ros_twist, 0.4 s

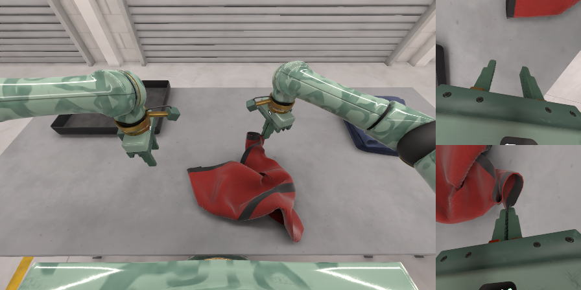R 510 -165 909, -3 7 -100, 92 39 0, 3. L 399 182 957, 0 1 -100, -100 -9 0, 45. Base. Head 0 54. Camera 140 0 1362, 58 0 -81, 0 -100 0

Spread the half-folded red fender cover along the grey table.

right_twist: {linear: {x: -0.005, y: -0.050, z: 0.032}, angular: {x: 0.04, y: 0.02, z: -0.10}}
right_gripper: {position: 0.000}
left_twist: {linear: {x: 0.000, y: 0.000, z: 0.000}, angular: {x: 0.00, y: 0.00, z: 0.00}}
left_gripper: {position: 0.045}
cmd_vel: {linear: {x: 0.000, y: 0.000}, angular: {z: 0.000}}
head: {pan: 0.00, tilt: 0.00}
